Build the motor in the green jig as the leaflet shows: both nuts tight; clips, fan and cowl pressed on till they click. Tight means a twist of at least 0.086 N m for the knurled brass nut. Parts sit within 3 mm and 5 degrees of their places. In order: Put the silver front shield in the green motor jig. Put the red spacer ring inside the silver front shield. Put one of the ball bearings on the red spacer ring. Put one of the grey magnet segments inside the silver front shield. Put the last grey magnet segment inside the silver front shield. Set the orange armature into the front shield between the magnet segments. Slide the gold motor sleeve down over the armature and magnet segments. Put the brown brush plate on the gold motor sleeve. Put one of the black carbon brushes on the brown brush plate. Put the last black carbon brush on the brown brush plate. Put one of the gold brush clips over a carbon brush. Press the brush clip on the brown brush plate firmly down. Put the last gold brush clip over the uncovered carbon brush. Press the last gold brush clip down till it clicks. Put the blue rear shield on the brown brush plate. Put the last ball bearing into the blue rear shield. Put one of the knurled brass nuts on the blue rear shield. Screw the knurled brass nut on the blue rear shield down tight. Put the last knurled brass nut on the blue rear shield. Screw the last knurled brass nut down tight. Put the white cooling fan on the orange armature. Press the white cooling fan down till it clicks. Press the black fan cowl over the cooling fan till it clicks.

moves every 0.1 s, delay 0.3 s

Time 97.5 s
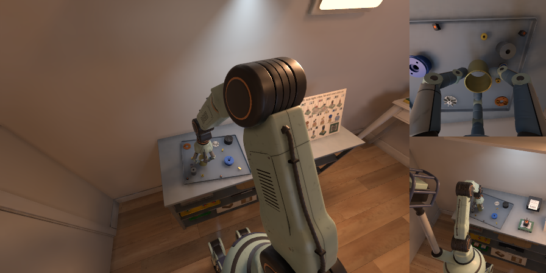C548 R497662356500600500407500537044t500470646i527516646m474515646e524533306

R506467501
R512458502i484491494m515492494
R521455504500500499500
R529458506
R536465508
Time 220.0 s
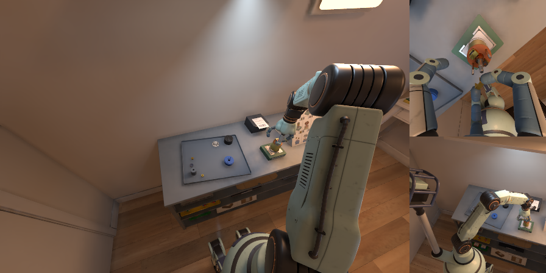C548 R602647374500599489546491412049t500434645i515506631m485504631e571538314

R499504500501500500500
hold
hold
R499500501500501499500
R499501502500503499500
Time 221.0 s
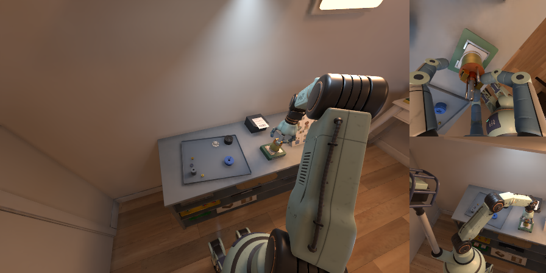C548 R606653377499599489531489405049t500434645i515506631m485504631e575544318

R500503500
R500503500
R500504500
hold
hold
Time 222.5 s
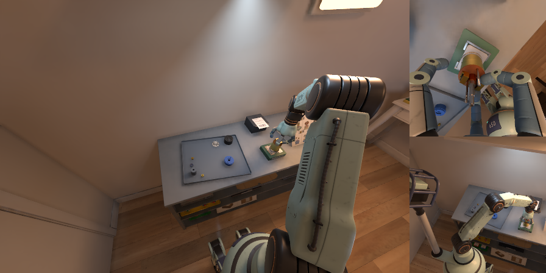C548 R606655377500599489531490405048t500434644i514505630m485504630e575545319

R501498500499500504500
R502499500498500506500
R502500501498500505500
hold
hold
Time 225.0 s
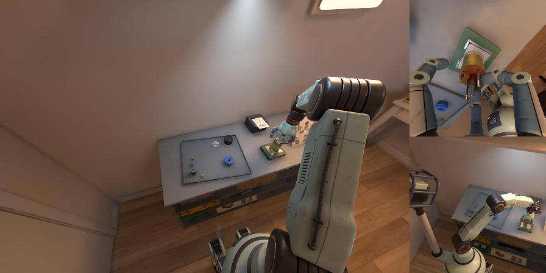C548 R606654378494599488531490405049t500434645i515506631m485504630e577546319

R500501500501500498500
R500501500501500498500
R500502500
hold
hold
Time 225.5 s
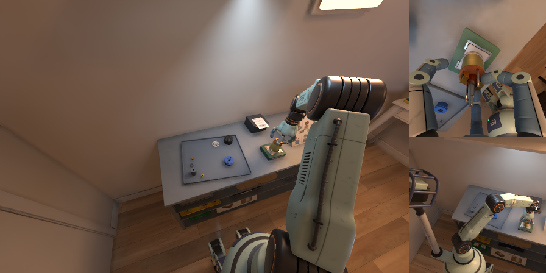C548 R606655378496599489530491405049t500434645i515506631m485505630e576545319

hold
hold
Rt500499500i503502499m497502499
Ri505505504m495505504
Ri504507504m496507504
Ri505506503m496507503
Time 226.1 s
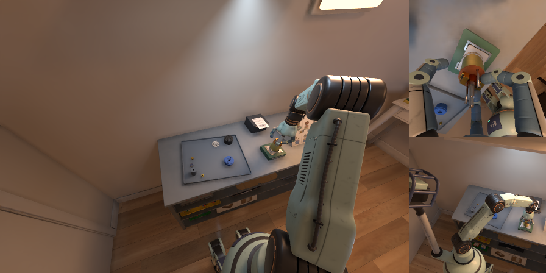C548 R606655378497599489530491405049t500434645i515506631m485505630e576545319

Ri501502502m499503502
Ri500500502m499500502
Rt500498501i498497501
Rt500496502i498496501m499499502
Rt500497502i498496501m499500502
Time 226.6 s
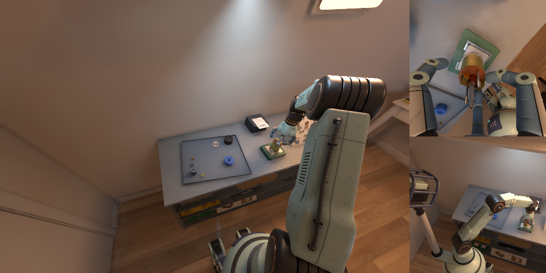C548 R606655378497599489530491405059t500434645i520512634m480512634e576545319

Rt500497501i500497501
Rt500496500i502500502m499501502
Rt500496500i505503503m499501502
Rt500509502i528518513m480512509
Rt500525500i532521513
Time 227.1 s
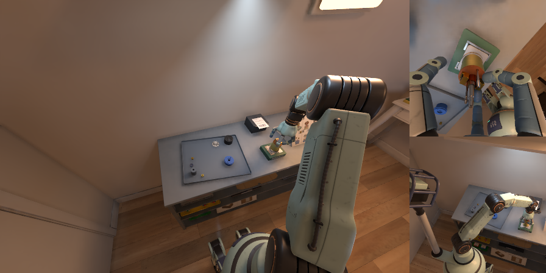C548 R607655378497599489530491405060t500428647i517508634m479512638e576545319

Ri536523511
Ri525516504
R501500501i501501499
Ri493495499m499501500
R500498500501500499500i492495500
R500493499506500498500
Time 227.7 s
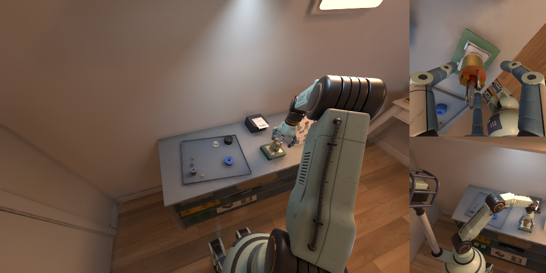C548 R606655377497599489530491405087t500451647i550529647m459523647e575545319

R499486498510500498500
R496478499508500498500i499499500
R491476501
R482485504
R475496505
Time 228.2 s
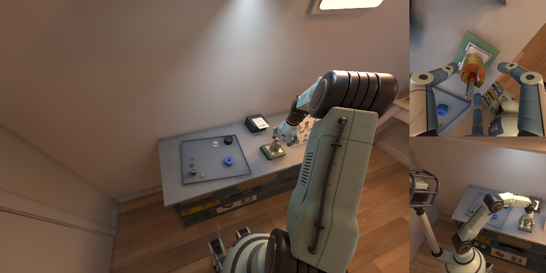C548 R606652377499600497530498405081t500452647i542525647m459524646e574540315

R477503504
R484505503
R493506502
R498505501
R500504500
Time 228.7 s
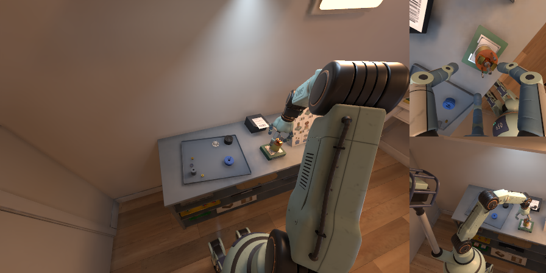C548 R597646379501600500530500405080t500452647i542524647m459524646e568535312

R500504500
hold
hold
R500497500
R500490500
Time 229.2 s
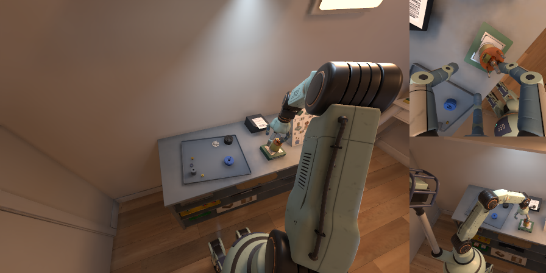C548 R595648380501600500530500405080t500452647i542524646m459524646e568536313

R501481500
R501476499
R500479500
R500484500
R500493500
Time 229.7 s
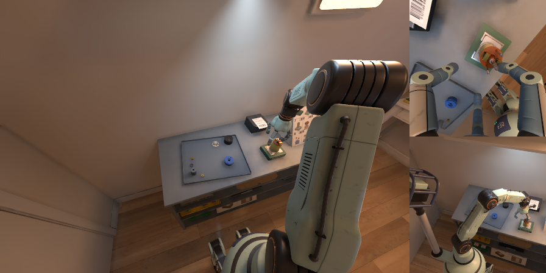C548 R595644379500600500530500405080t500452647i542524647m459524646e567534311

R500498500
hold
hold
Rt500499501i501501501m498501501
Rt500490502i508505502m491505502
Rt500478502i519511502m481511502
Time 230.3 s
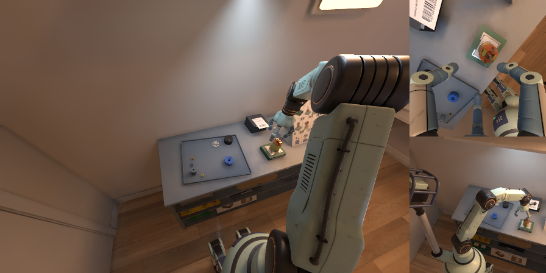C548 R595637379500600500530500405080t500452647i542524647m459524647e566532309

Rt500475500i522513500m478513500
Rt500479499i521512498m479512498
Rt500488498
Rt500492498
hold
hold
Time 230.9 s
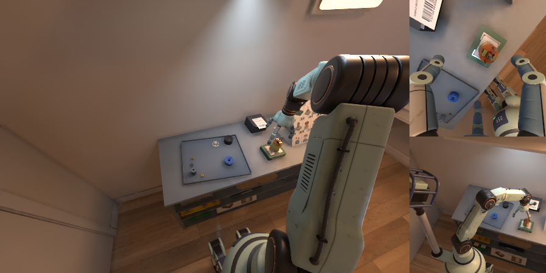C548 R595637379500600500530500405140t500422648i568539648m432539648e566532309

R490500497500499500500t500513500i490494500m510494500
R478500494500498500500m511494500
R464499489500497500500t500511499i491495499m509495499
R454500486500496500500t500507499i492495499m508495499
R448500484500495501500t500506500i491495500m509495500
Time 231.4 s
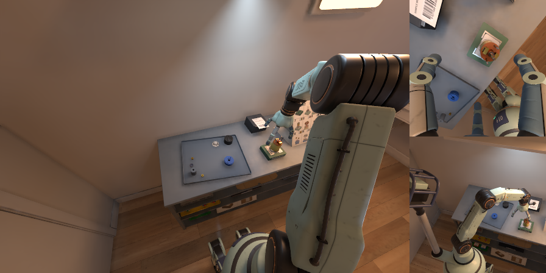C548 R592637378500600500531500405135t500425647i565538648m435538648e565531308

R447500484500494501500t500505500i490494500m510494500
R448501485500495500500t500506500i490494500m510494500
R448503485500495500500t500507500i490494500m510494500
R448509485500495501500t500508500i490494500m510494500
R451517485499495501500t500508500i490494500m510494500
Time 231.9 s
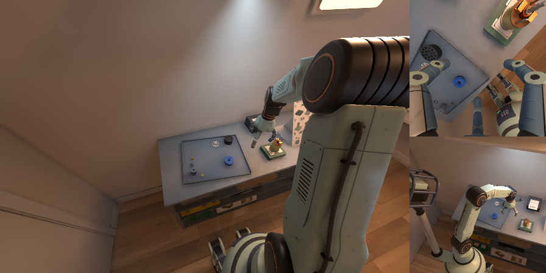C548 R567637370500600501539500408105t500437646i551530647m449529647e555524301

R457527487499495501500t500508500i496498500m504498500
R464536490500495501500t500508500i496498500m504498500
R474544493500495501500t500509500i497498500m503498500
R484547495500495501500t500502500i495497499m505497499
R493540497500496501500t500510498i484491496m516491496
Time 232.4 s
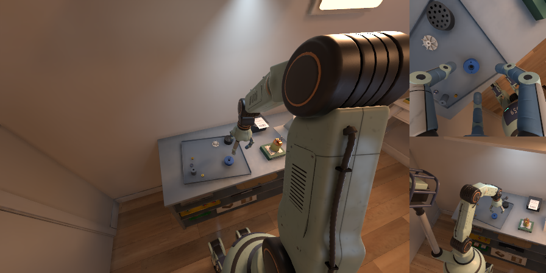C548 R541647362501600500548500412078t500449646i539522647m461522647e545523299

R498527499t500503500i496498500m504498500
R500514500t500513498i488493497m512494497
Rt500500501i507504502m492504502
hold
R500499500500499500500i509505502m491505502
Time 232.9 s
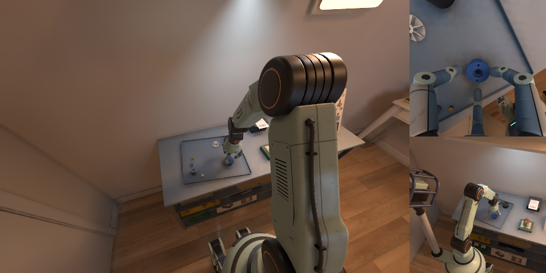C548 R535666360500600500553500415055t500459646i529517645m471516645e541532310

hold
hold
R500505500
R500511500
R500515500
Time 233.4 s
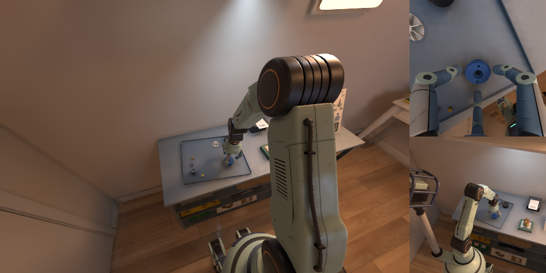C548 R535667360500600500554500416065t500459646i535520647m465520647e541533311

R500516500
R500512500
R499508500
hold
R500501500
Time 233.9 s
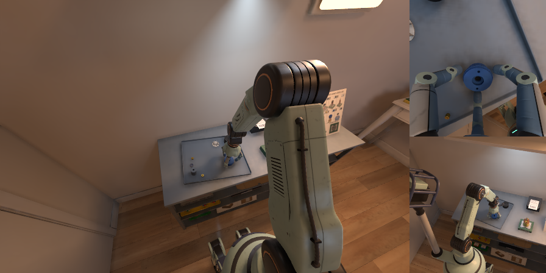C548 R535673360500600500554500416065t500459646i535520647m465520647e540536314

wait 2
Rt500506500i495497500m505497500
Rt500502500i497498500m503498500
Rt500510498i487492497m513492497
Rt500505500i495497500m505498500
Ri500501500m501500500
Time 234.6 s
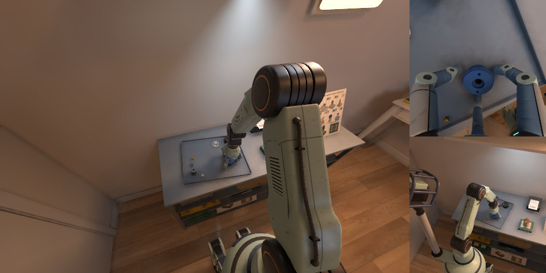C548 R535675360500600500554500416063t500460647i534520647m466520647e540537315

Rt500506498i491495497m509495497
Rt500516494i479487490m521487490
Rt500523490i470482484m530482484
Rt500520492i472485485m528485486
hold
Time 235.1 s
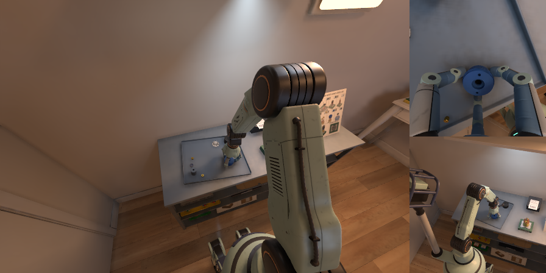C548 R535675360500600500554500416049t500467646i528517646m472517646e540537315

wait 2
R500499500
R500495500
R500490499
R500487499
R500488500
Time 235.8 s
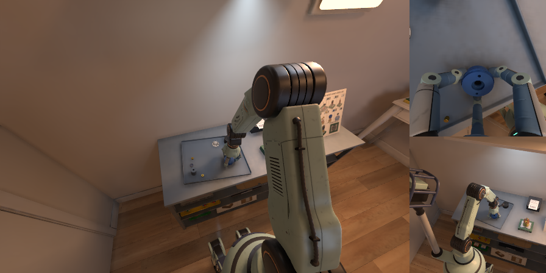C548 R535674360500600500554500416044t500470645i526514645m474514645e540537315

R500493501
hold
R500499500
hold
R500498500
